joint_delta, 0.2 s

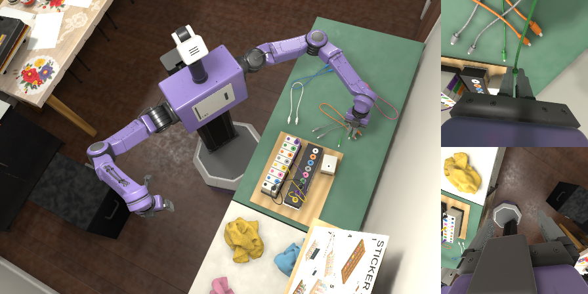R joints 154 66 52 91 -8 -147 101, 441 -419 1209, 0 0 -100, -36 -93 0, 94. L joints 61 80 115 85 77 87 99, 520 468 917, 20 -30 -93, 84 54 1, 12. Torso joints 750. Base. Camera 901 -167 2490, -39 6 -92, 51 84 -17

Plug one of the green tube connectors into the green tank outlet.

R501501500501501499501500 L620479457521261745384489 B500500500
